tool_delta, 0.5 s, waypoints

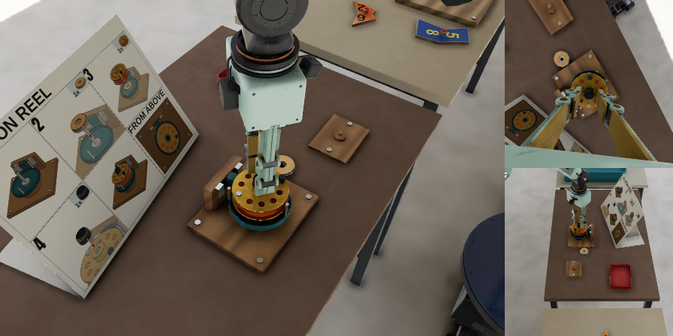R 19 627 523, 0 100 0, 26 0 -96, 38. Camera 760, 1 76 65, 100 -1 0

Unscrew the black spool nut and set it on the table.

R500500500500500593500
